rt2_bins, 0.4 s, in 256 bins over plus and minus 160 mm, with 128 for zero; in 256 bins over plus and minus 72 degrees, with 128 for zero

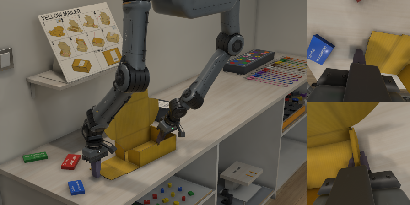R 266 -109 22, 48 1 -88, 1 -100 0, 13. L 245 290 14, 0 0 -100, 3 -100 0, 0. Base. Camera -1129 1363 969, 65 -67 -35, -72 -70 -1

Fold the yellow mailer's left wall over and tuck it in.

0 128 128 128 128 128 128 245 128 119 126 128 128 128 255 128 128 128
